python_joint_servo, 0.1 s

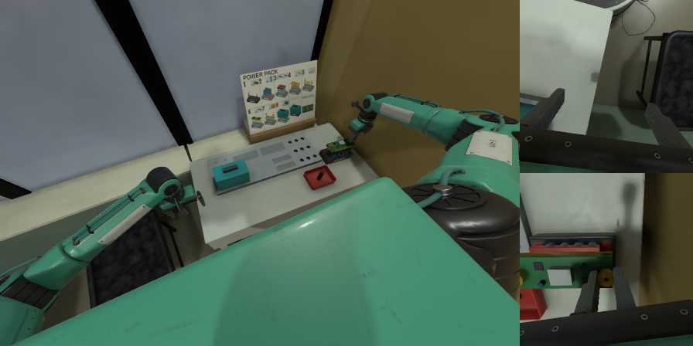R joints 47 74 -66 64 88 -69 164, 505 -721 855, 0 0 -100, 6 -100 0, 19. L joints 43 34 -68 110 52 -96 67, 473 122 845, 0 0 -100, 0 100 0, 110. Torso joints 716. Base. Camera 119 -31 1495, 50 -23 -83, -41 -91 0
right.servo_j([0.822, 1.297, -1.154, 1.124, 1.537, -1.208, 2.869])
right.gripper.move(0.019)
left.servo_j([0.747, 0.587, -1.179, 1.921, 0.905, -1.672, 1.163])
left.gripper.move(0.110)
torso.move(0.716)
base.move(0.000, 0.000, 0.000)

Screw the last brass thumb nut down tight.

right.servo_j([0.822, 1.295, -1.154, 1.119, 1.538, -1.209, 2.866])
right.gripper.move(0.029)
